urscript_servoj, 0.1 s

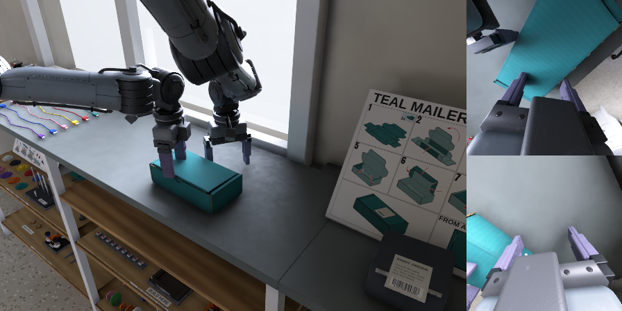R joints 36 -3 -44 34 -43 -57 20, 498 -37 26, 0 0 -100, 83 -56 0, 93. L joints 0 -4 -40 83 39 -84 -63, 357 19 71, 2 1 -100, -90 -43 -2, 72. Torso joints 710. Base. Camera -153 -593 565, 66 54 -52, 63 -78 -2
servoj([0.6338, -0.0564, -0.7604, 0.5992, -0.7434, -0.9876, 0.3539]) # right
rq_move(2) # right
servoj([-0.0021, -0.0658, -0.7040, 1.4531, 0.6733, -1.4585, -1.0925]) # left
rq_move(60) # left
set_torso([0.710])
set_base([0.000, 0.000, 0.0000])

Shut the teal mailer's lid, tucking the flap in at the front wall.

servoj([0.6298, -0.0523, -0.7619, 0.6078, -0.7476, -0.9903, 0.3570]) # right
rq_move(1) # right
servoj([-0.0146, -0.0864, -0.6660, 1.4341, 0.6546, -1.4436, -1.1003]) # left
rq_move(63) # left
